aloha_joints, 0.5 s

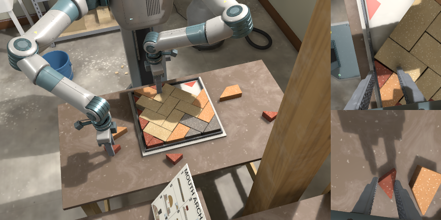R joints 96 40 -114 90 -85 70 -33, 659 -276 858, 0 0 -100, -99 15 0, 38. L joints 96 11 -109 125 -95 72 24, 395 -17 876, 0 0 -100, 100 -1 0, 51. Torso joints 690. Base. Camera 1407 -165 1980, -61 10 -78, 24 97 -6
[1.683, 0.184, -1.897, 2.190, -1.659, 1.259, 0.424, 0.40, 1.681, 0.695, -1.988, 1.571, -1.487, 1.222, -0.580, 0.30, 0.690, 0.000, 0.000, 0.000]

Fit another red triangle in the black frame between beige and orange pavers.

[1.696, 0.199, -1.889, 2.201, -1.644, 1.262, 0.416, 0.56, 1.718, 0.699, -1.989, 1.583, -1.461, 1.245, -0.581, 0.22, 0.692, 0.000, 0.000, 0.000]
